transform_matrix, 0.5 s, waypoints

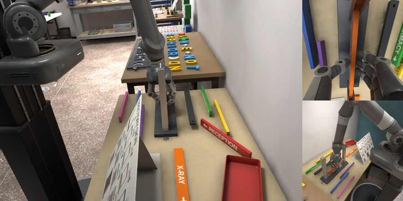R 456 251 85, 11 1 -99, 99 13 11, 13, tips 0 -20 176, 30 16 178, 0 17 178, -30 18 178. Base. Camera 610 -715 623, -19 86 -48, 98 17 -9
matrix: -0.134 0.985 0.105 0.456 0.991 0.134 0.014 0.251 0.000 0.106 -0.994 0.085; gripper: 0.013; thumb: 0.000 -0.020 0.176; index: 0.030 0.016 0.178; middle: 0.000 0.017 0.178; ring: -0.030 0.018 0.178
base: 0.000 0.000 0.000

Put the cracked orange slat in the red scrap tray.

matrix: -0.134 0.985 0.106 0.456 0.991 0.133 0.015 0.252 0.000 0.107 -0.994 0.088; gripper: 0.000; thumb: 0.000 0.008 0.162; index: 0.030 0.000 0.171; middle: 0.000 0.001 0.172; ring: -0.030 0.002 0.172
